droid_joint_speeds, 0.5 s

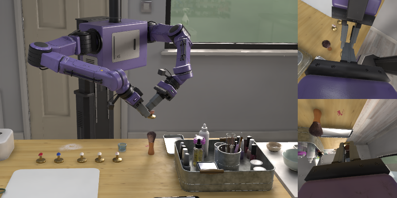R joints 93 80 72 112 101 54 115, 486 -251 899, 24 60 -77, -93 37 0, 18. L joints 100 -14 52 50 17 -61 108, 494 -230 925, -29 -71 -65, -93 37 0, 0. Torso joints 729. Camera 1590 -1496 1483, -63 72 -30, 75 66 2

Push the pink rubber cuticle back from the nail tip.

[0.00, 0.00, 0.00, 0.00, 0.00, 0.00, 0.00, 1.00, 0.05, 0.10, 0.01, 0.07, 0.01, -0.04, -0.01, 1.00, 0.000]
